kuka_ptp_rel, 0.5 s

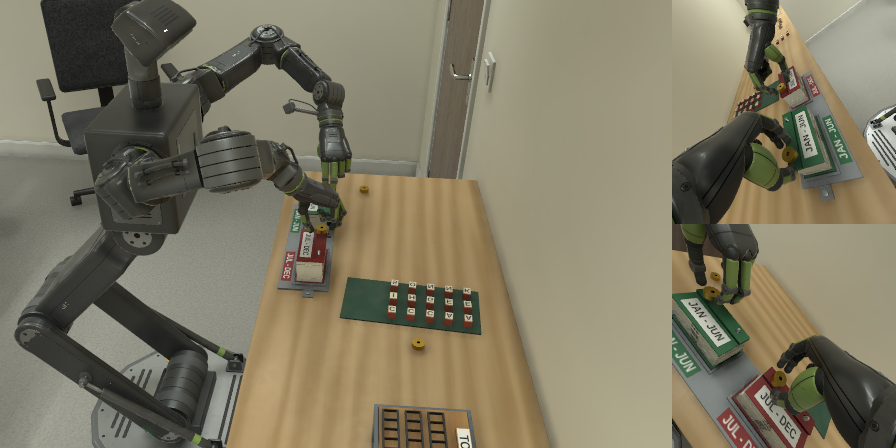R joints 125 32 -122 134 57 -55 93, 400 -55 96, 6 3 -100, 93 37 7, 32, tips 15 23 124, 24 70 125, 6 70 125, -10 40 65, -21 39 59. L joints 114 59 -116 117 121 -44 -34, 402 138 96, 0 -7 -100, -21 97 -7, 32, tips 15 -24 124, 24 -71 125, 7 -71 125, -10 -40 65, -22 -40 58. Torso joints 358. Base. Camera 469 -1238 880, -2 84 -55, 100 5 3

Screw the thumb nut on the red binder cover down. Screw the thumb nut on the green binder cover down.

R: PTP_REL {A1 6.52, A2 2.36, A3 -12.13, A4 -6.84, A5 20.43, A6 30.49, A7 -46.32}
R: GRIP(32.5)
L: PTP_REL {A1 6.33, A2 0.64, A3 -5.62, A4 12.65, A5 -40.35, A6 3.00, A7 61.26}
L: GRIP(32.7)
L: SET_little({little_x 0.9, little_y 1.1, little_z 0.6})
SET_torso({t1 1.3})
